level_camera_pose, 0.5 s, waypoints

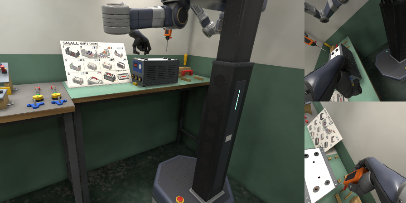R 109 -105 1331, 1 100 1, -91 0 42, 36, tips 16 21 124, 21 72 125, 4 71 125, -13 71 122, -27 68 109. L -57 74 973, 0 100 0, -83 0 -55, 16, tips 17 -25 106, 17 -69 107, 7 -43 74, -10 -41 66, -21 -39 60. Base. Camera 1104, 2 34 94, 100 -5 0
R527474583501600501409500542036t500500500i500500500m500500500r500500500l500500500 L486518493500600500417500445016t500500500i500500500m500500500r500500500l500500500 B500500500

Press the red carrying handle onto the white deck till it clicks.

R526475581501600500411500545021t499534489i499481495m501490497r501495499l500501500 Lr500500499
